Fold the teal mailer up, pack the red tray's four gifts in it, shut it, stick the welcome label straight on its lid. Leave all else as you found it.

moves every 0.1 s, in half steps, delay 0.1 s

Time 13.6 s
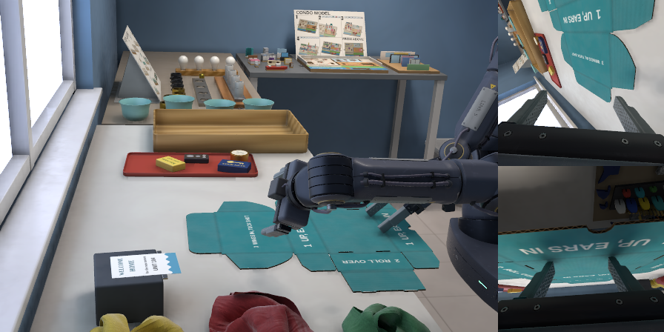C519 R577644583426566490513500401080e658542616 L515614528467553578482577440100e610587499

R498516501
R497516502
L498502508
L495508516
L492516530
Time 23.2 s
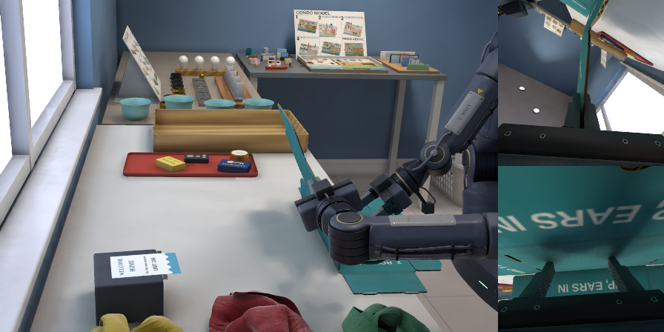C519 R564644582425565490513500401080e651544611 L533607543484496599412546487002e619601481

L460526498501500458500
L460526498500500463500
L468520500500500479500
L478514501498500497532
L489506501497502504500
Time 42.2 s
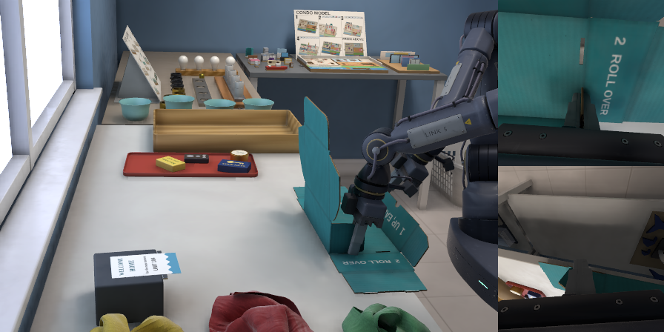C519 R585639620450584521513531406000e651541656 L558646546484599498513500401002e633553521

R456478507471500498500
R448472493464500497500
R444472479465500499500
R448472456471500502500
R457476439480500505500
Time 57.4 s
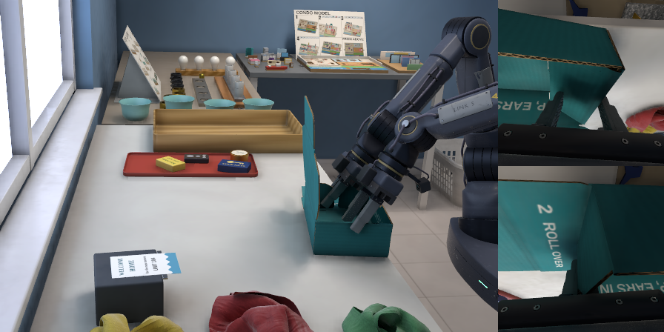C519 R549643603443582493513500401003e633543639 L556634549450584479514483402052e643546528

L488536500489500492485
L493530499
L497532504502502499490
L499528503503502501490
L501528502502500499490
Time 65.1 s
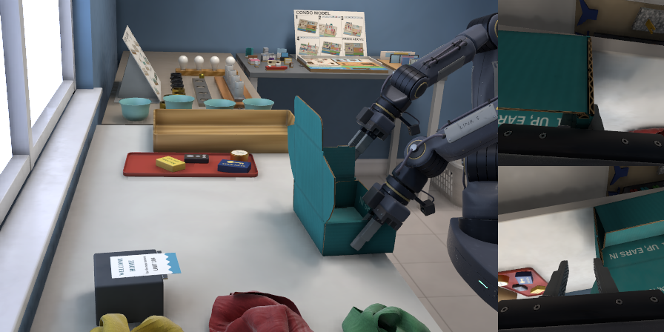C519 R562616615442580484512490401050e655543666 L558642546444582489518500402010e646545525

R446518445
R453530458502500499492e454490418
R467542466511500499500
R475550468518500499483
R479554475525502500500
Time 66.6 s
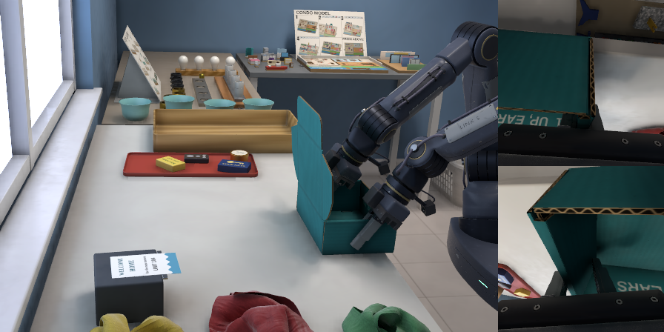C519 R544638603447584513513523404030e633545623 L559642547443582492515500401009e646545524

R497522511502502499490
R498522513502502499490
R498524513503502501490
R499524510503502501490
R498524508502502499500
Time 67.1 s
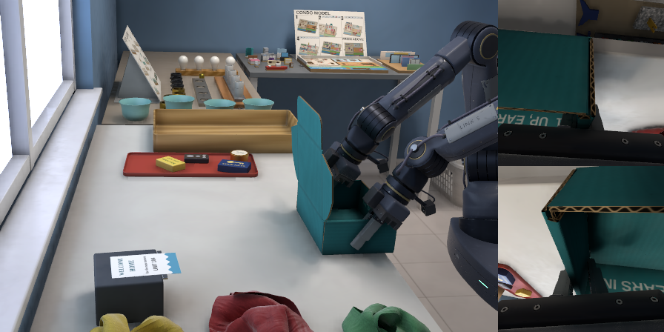C519 R544638604447584513513523404019e633545624 L559642547443582492515500401009e646545524

R498524508495504498500
R499526507487504498504
R498526505485504502506
R499526503485504506492
R499522503483504510495
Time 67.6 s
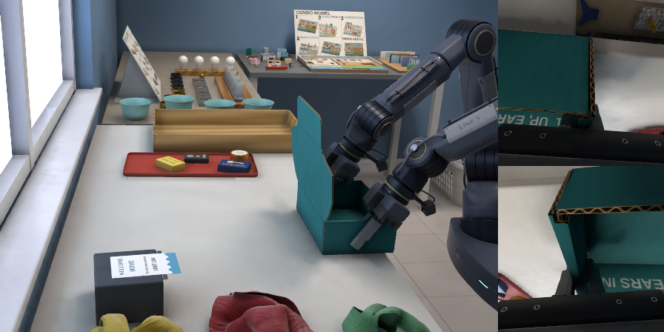C519 R544639604447585499514507401014e632544631 L559642547444582492515500401009e646545524

R497516502483504514500
R496506500489502513500
R499508503
R499514503
R500520504
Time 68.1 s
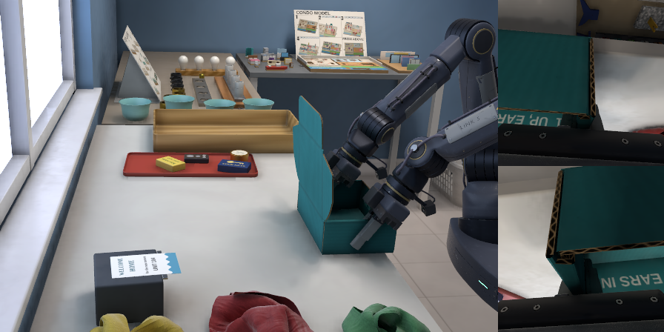C519 R543641603442581492513499401010e633544632 L559642547443582492514500401009e647545524

R500524504
R500528504
hold
hold
hold
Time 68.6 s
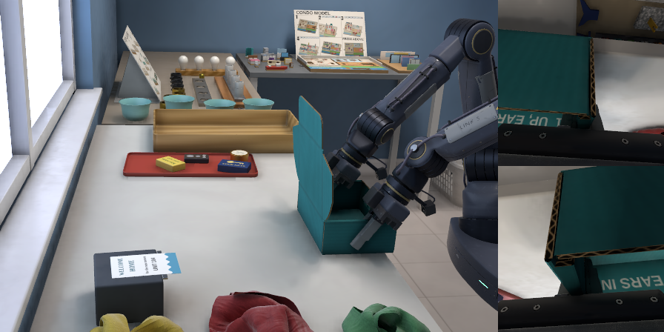C519 R544642603443582492513500401010e632544632 L559642547443582492514500401009e646545524

R497518504500502504495 L500508496
R497512504501502506495
R497506504499502507495 L500506496
R497504504 L502502495
R497502504
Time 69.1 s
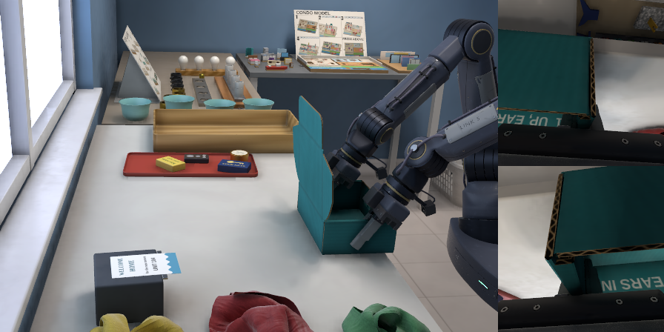C519 R544642603444582492513500401010e632544632 L559642547443582492514500401009e647545524

L502500495
R497498504 L502496495
R497494504 L502492495
R497494504
L505494497
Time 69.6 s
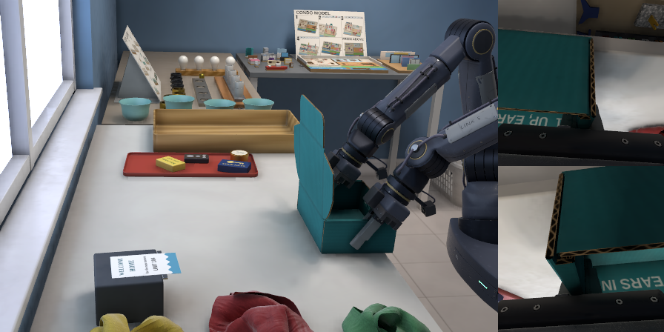C519 R543641603442581492513499401009e633544632 L558641547442581492514500401009e648545524

hold
R498498505
hold
B506495500
B516486500
B528475501
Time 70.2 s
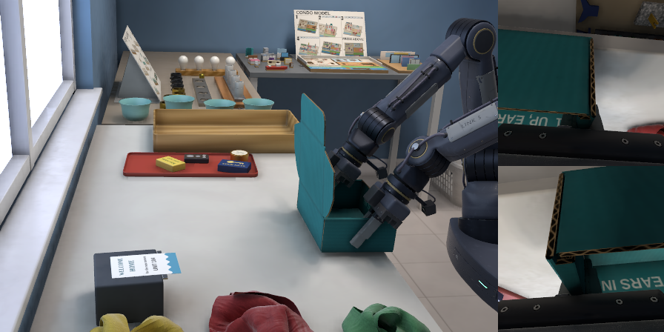C519 R541641604442581492513500401009e630544634 L556641548441581492514500401009e645545526

B537467501
B543463501
L503498498 B545461501
B545461502
B540465501
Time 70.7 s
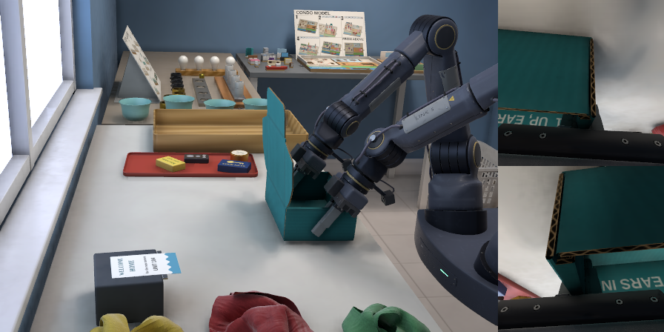C519 R519641618442581492513500401009e606544649 L534641562442581491514500401009e621545542

B532472501
B522480501
B511490501
hold
hold
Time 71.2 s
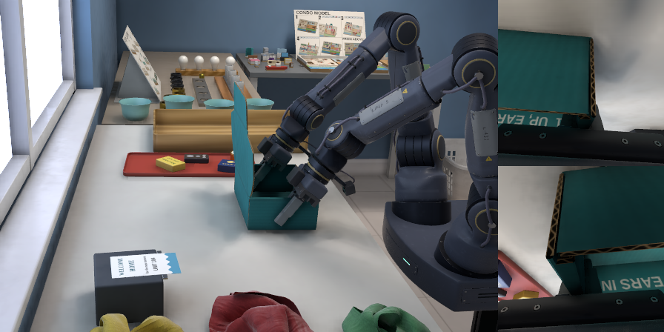C519 R505641627442581491514499401009e595544657 L520641571442581491514499401009e610545549

hold
hold
hold
hold
R496498493500500500500 L496498493500500500500
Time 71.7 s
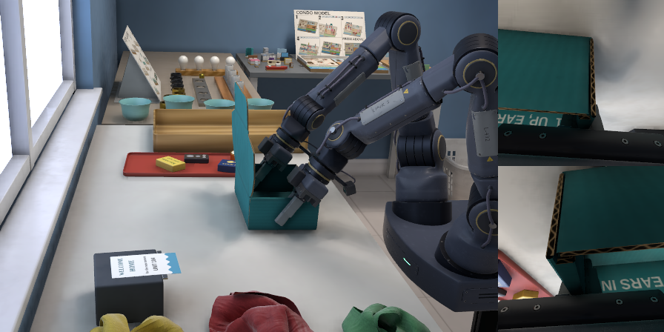C519 R505641627442581491514499401009e595544656 L520641571442581491514500401009e610545549

R492498486 L489498485
R489500481500502500500 L486502480500502500500
R493502483500502500517 L489502481500502500517
R495500491 L494502490
R498500497
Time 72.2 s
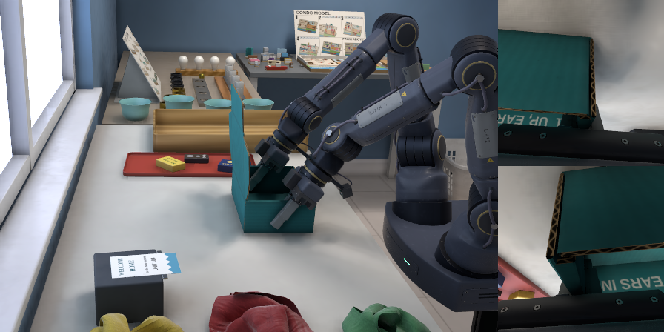C519 R503641623443582492513499401009e593545653 L518642567442581492513500401009e608546548

hold
hold
hold
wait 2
R503496501 L503496501
R503486501e502486495 L503484501e499484503
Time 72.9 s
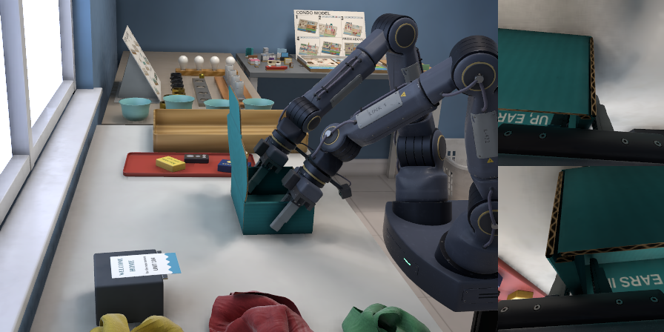C519 R503641623443582492513499401026e592545654 L517641567442581492513499401026e608546548

R501468502e500468496 L501468502e499468503
R500452500e500456500 L500452500e500456500
R501444502e503454505 L502444499e505456497
R503448501e502456503 L502448499e503456498
R502454499e500458500 L501454502e500458500
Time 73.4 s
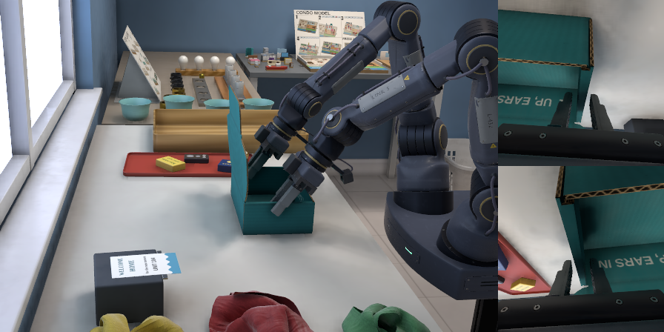C519 R503630623442581492513499401026e593535654 L517630567442581492513499401026e610536547

R502458499e497458499 L501458502e497458502
R501458502e497458499 L501458502e498458501
R501458502e499458498 L503458501e498458501
R503458501e499460498 L503458501e497460499
R502462499e497460495 L502462499e496460500
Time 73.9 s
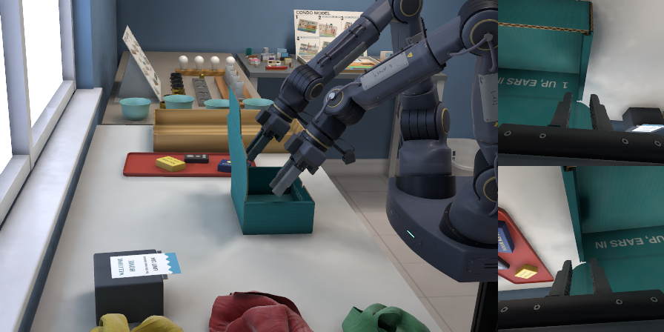C519 R503618623442581492513499401026e593524654 L517618567442581492513499401026e609524547

R503476501e493466492 L502476499e491466505
Le491482505
R501498502
hold
hold
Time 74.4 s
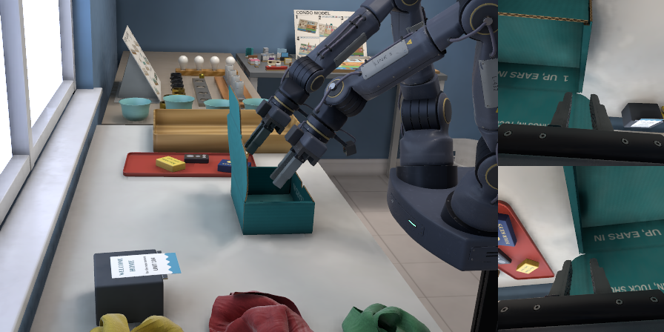C519 R503616623442581492513499401026e592519653 L517616567442581492513499401026e608520548

hold
R499498514499500498506 L502492495501508502503
R493498532502500495511 L500488488500518500504
R482500558503500489500 L502484483501528497500
R475504581502502483516 L502480478501536497506
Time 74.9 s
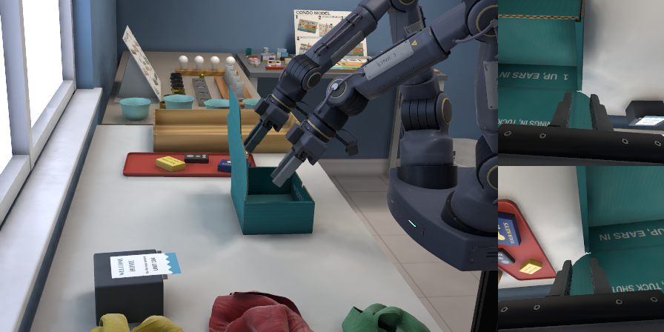C519 R500617632447585493513500401041e590520659 L517614564442582501499500400031e611520543

R469514596501502481500 L502478476502538499500
R466522599501502481505 L504478475502538499500
R460528596503502480500 L504478475501540497500
R452530589503502480504 L504478475499540498503
R442532585503502480500 L503476473502540499500
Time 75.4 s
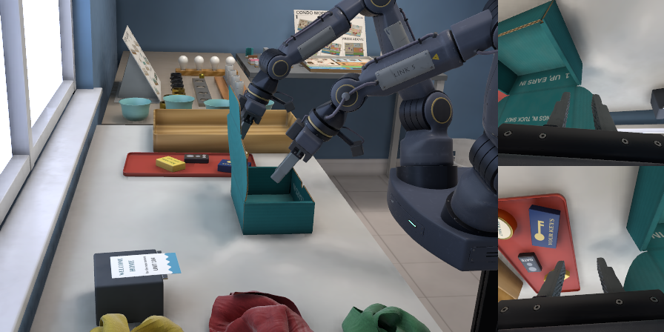C519 R490623654462592495511499401051e577527673 L518609558446582519468501405035e617524529

R440530580503502480505 L504478475502538499500
R436530578503502480500 L506478474501540497500
R433530577503502480500 L504480475501540497503
R436528573502502483500 L502480476501540497500
R440526568503502485500 L501480474502540499500
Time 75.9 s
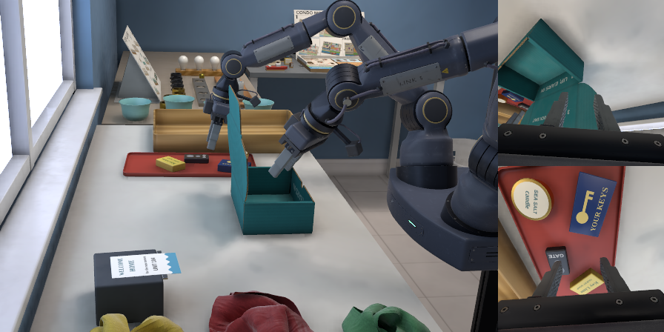C519 R472632676481598498509499400056e558544678 L518603551460583539434504425038e617530519

R456518552502502487500 L498480476502538499500
R472510532501500493500 L495484480501538497504
R487502517501500497500 L492484482499540498500
L484484484500538500500
L474486487502538499500
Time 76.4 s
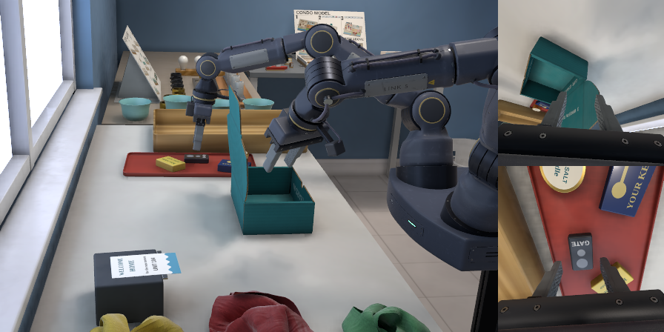C519 R466634683486599499508500400056e550556679 L515599546477583551413505452042e608538513

L466492492501538497500
L453494499501538497500
L446496503501536497503
L455498502501528497500
L469498502500520500500
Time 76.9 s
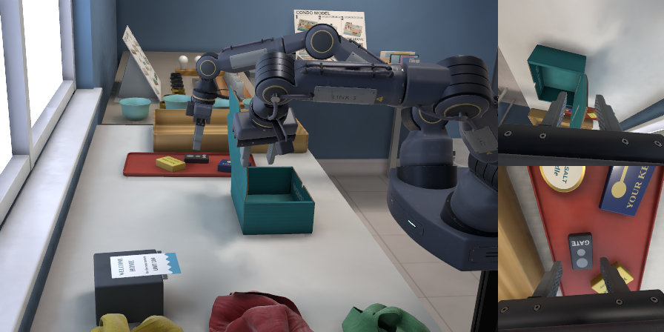C519 R466634683486599499508500400056e551555679 L504598545495582556403508479042e586553515

L485498502500510500500
hold
hold
hold
hold
hold
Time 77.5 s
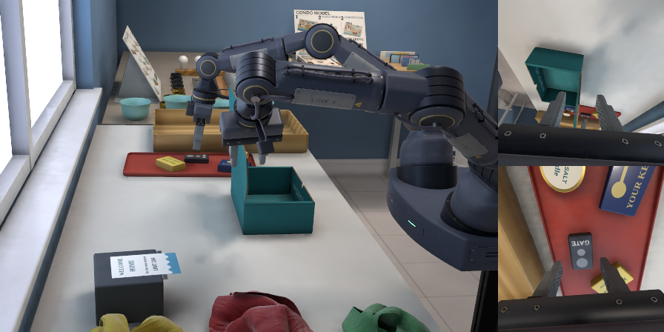C519 R466634683486599499508500400056e551555679 L502598545497582556402508483045e582555517

hold
hold
L504496500
hold
L504498500
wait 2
R503506501
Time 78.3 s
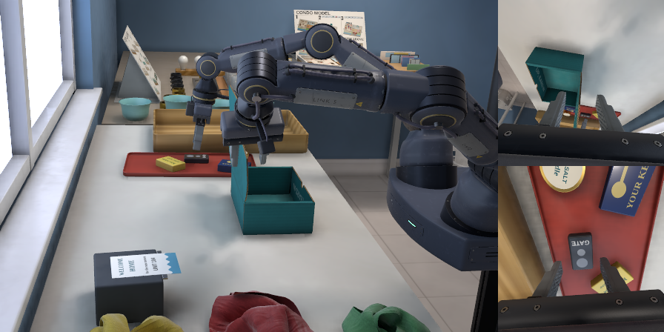C519 R466634683486599499508500400056e551555679 L502598545497582557402508483045e583555517

R503518501
R502534499
R502542499
R502538499
R503528501
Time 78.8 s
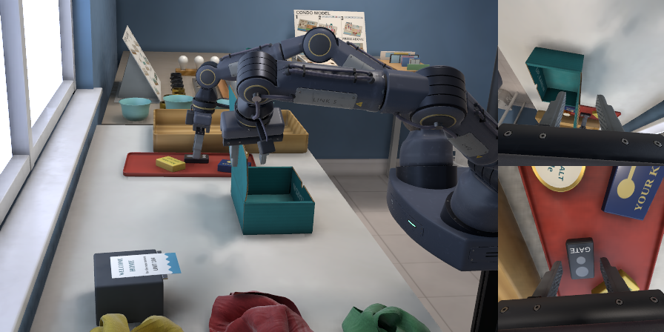C519 R466642682486599499508500400056e549558679 L502598545497582556402508483045e583555517

R503514501
hold
hold
R501498502500500500496
hold
hold
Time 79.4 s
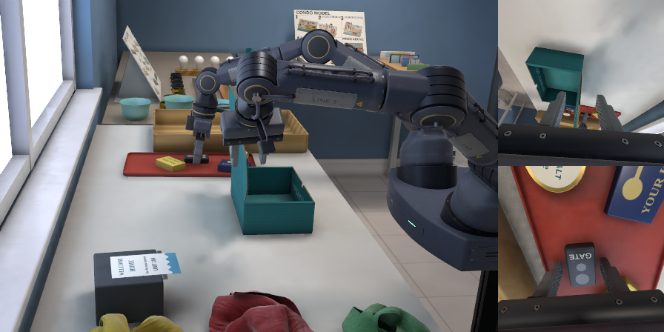C519 R466644683486599499508500400056e548559679 L502598545497582556402508483045e583555517

hold
R503498498500500500496
hold
R502498499501500502496
R501498502
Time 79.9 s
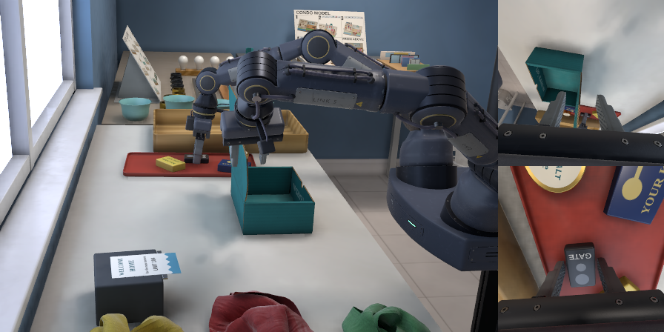C519 R466644682486599499508500400045e549559679 L502598545497582556402508483045e583555517

R501498502500500500496
hold
R502498499498500501496
hold
R503496501
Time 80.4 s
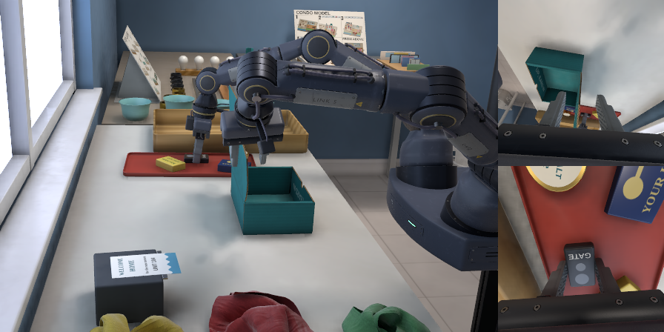C519 R466644682486599498508500400040e549559680 L502598545497582556402508483045e583555517

R503490501
R503478501
R502460499
R500450500
R503456501
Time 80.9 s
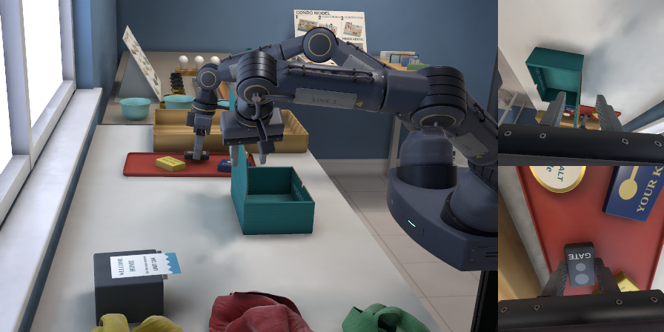C519 R466638682485599498508500400040e550556679 L502598545497582556402508483045e583555517

R503468501
hold
R502494499
hold
hold
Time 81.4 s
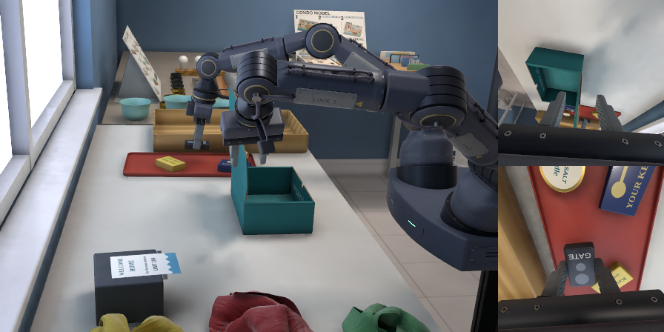C519 R466634682486599498508500400040e551555679 L502598545497582556402508483045e583555517

R512494489500496500500
R524490477500488500500
R540484457500478500500
R555480443500470500500
R565476431500464500500
